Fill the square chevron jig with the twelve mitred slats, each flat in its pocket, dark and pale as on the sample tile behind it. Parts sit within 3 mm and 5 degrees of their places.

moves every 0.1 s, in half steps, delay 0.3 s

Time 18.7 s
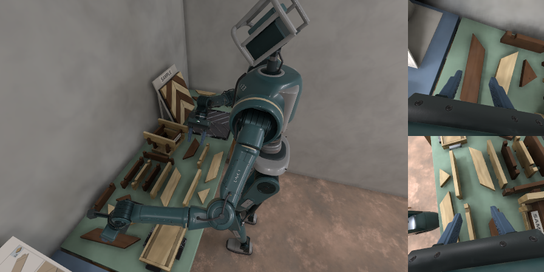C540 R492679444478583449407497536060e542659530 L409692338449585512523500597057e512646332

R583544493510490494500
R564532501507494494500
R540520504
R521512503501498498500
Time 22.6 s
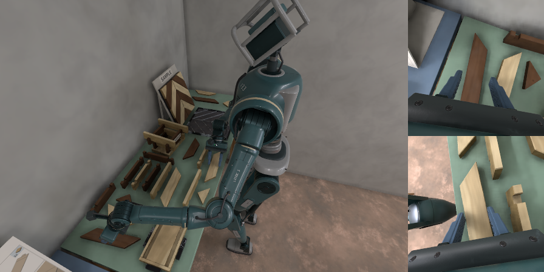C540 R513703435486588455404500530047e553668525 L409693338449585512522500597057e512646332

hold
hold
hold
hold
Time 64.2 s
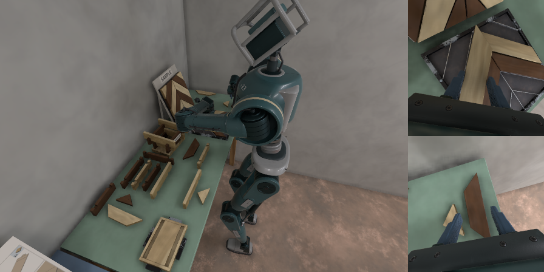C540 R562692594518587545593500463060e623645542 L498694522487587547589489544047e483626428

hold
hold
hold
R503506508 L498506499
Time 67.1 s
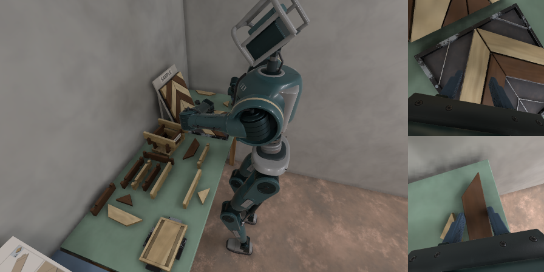C540 R564696601518587545593500463047e624638547 L497696523485589544589493545056e485625430

hold
L500500500
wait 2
R493490486498498499500 L498480495
R484482468498492499500 L495456487
R464482450499482497500 L484434468
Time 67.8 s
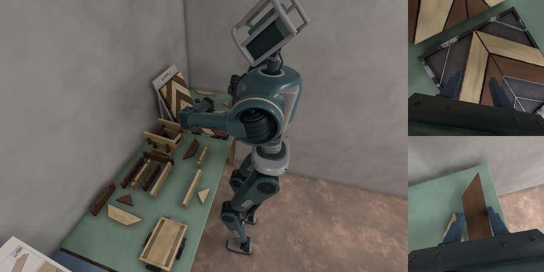C540 R564695601518587545593500463047e624638547 L497695523485589544589493545056e484625430

R442486439500472496500 L477426447500496500500
R417490445499470497500 L466428431499492502500
R402494454497472496500 L463438420501488503500
R400496455496476498500e421486554 L459450414501488503500e461460419
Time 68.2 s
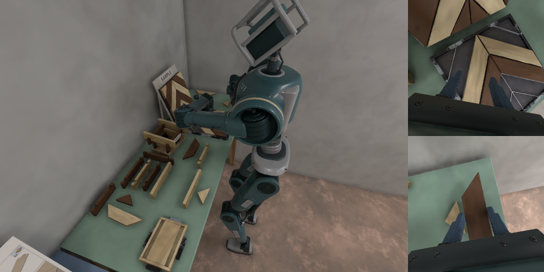C540 R556691591514587547597498475047e622637549 L495683516484588544589493546056e478618423

R402498449498480499500e418488547 L457458409501488503500e466464413
R407498438498482499500e416504533 L455468403499488502500e472470409
R413500432498484499500e416520518 L455476403499488502500e480478406
R418500426498484499500e417526507 L453484403499488502500e487482401
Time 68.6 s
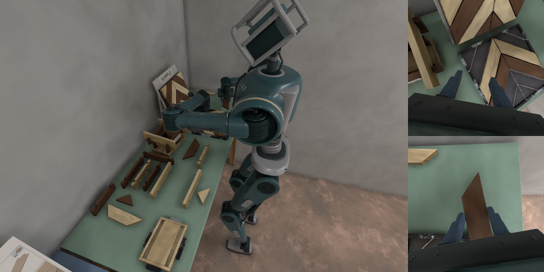C540 R536690581508587548600495492047e607635559 L486671498478587543585495553056e470610406

R424498422500484500500e420526502 L452490404499488502500e493486402
R431498416500482500500e419522497 L442498408499488502500e500490402
R437500413498482499500e418518495 L431504416501488503500e507494406
R444502407499482497500e418514492 L427510421501488503500e513498413
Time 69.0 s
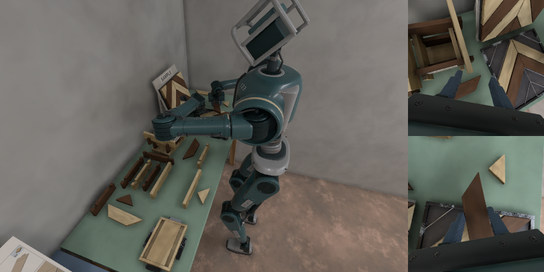C540 R519690566504587549600494503047e589640562 L477667478473587541580496560056e467606386

R450504405499482497500e415508488 L429516420498488504500e517500417
R451506404501478498500e414502486 L434522415498488504500e522504420
R448508409499476497500e413498483 L441528414501488503500e527506420
R433510422499476497500e407490478 L454534410501488503500e532510422
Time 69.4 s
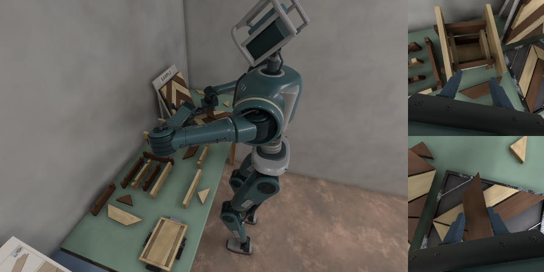C540 R507691547499587549598493516047e571643560 L462669460468586539574497567056e469605367

R419512437499474497500e405480477 L467540407499488502500e536512424
R422514454501474498500e416472480 L485544411498486504500e539516432
R435516465501476498500e433472482 L497548417500486504500e539520441
R459516478501484498500e460478490 L510540441500488504500
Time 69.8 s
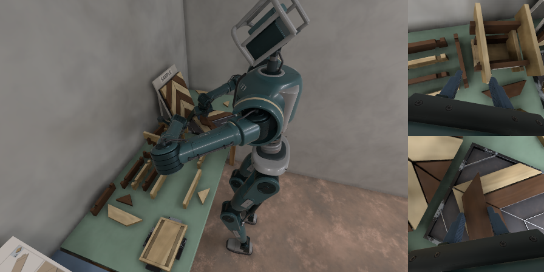C540 R493693530492587548594490533047e551641555 L452676441463586536568498573056e476607350

R478514490e478488494 L514530465
R493510497 L511516485
hold
hold
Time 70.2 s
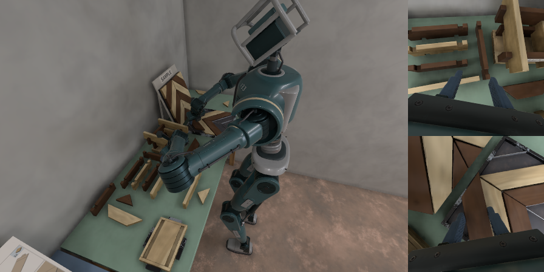C540 R483696525487587548589489544047e541637552 L453685428458585533562500578056e482611340

L500500500
hold
R501504503499502502500
R502512505
R502518505501502503500
R501522503
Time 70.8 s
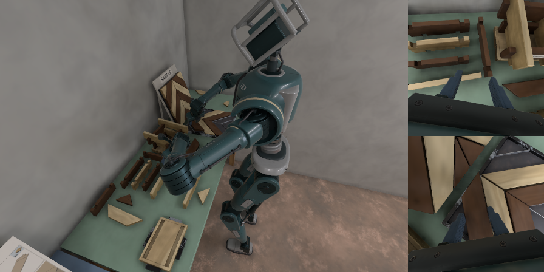C540 R483697525487587548589489544047e541637552 L453685428458585533562500578056e483611340

R500516500
R499510497
R497504496
R496502498
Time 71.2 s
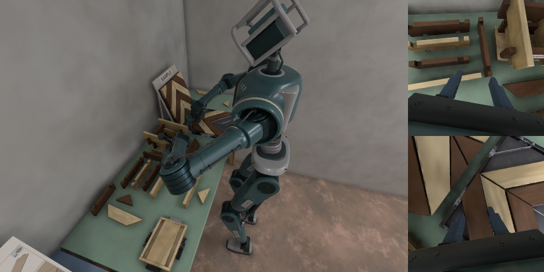C540 R483701526487587548590490543047e542639552 L453685428458585533562500578056e483611340

R498502499499500502500
R498504499498500504500
R500504500498500504500
hold
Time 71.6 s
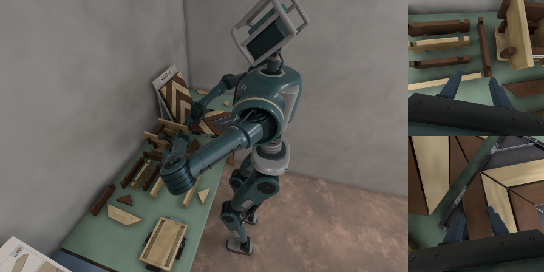C540 R483702526487587548590490543047e541639551 L453685428458585533562500578056e483611340

hold
R498504499500500500513
hold
R500502500
